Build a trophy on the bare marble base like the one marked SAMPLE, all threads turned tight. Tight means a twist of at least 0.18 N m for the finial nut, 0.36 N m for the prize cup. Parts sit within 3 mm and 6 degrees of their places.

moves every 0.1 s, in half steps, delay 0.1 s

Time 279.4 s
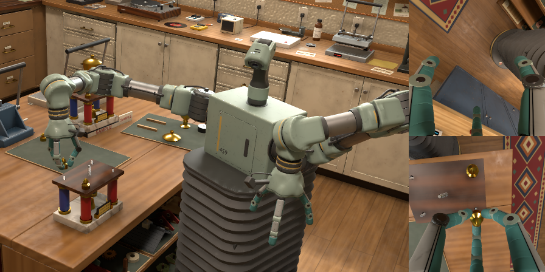C525 R407709615511599487411504454020t500482647i515509646m484509646e423664689 L562685521500600500431500572142t500582647i571459647m429459647e628614541

hold
hold
hold
R502508504503506500500
R501518506507514500500
R501528508510518500500
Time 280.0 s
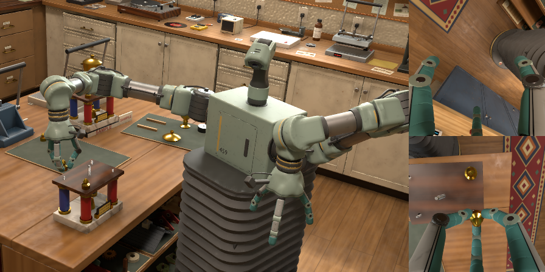C525 R407710614511599487412503452020t500482647i515509646m484509646e422664688 L562685522500600500431500572142t500582647i571459647m429459647e628614541

R500532507512520501500
R500534507510516500500
R501532506i493496497m508496496
R502524504
hold
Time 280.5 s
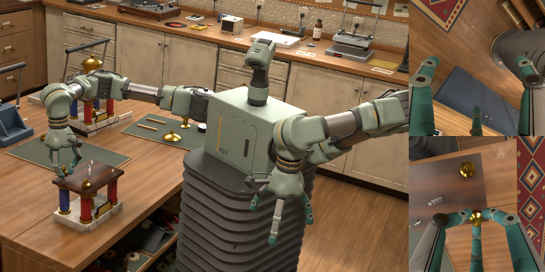C525 R406716615510599492407506463020t500482647i515509646m484509646e422666687 L562685522500600500431500572142t500582647i571459647m429459647e628614541

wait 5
R500498503
hold
hold
R500502503
R500504503t500504498i495497498m505497498
Rt500501499i498499499m502499499
R500504503t500499500i501501500m499500500
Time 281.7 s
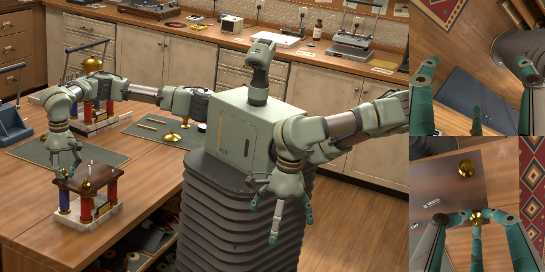C525 R406718615510599492407506463020t500482647i516509647m484509645e422667687 L562685522500600500431500572142t500582647i571459647m429459647e628614541

Rt500498500i502501500m498501500
Rt500497500i502502500m497502500
Rt500496500i503502500m496502500
hold
hold
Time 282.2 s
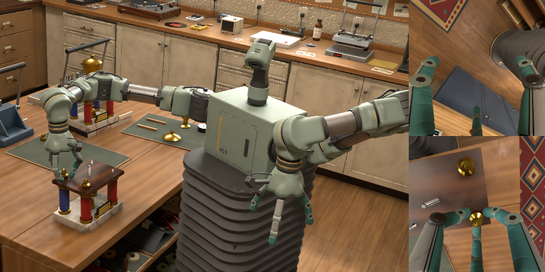C525 R406719615510599492407506463028t500477647i520511647m482510645e422668687 L562685522500600500431500572142t500582647i571459647m429459647e628614541

R502498501502500501500m498501501
R502498501504500505500m498501501
R503496500508500510500
R503496500511500515500
R506496499513502516500t500504500i495498500m501500502
R503496500510500514500t500505500m502499501
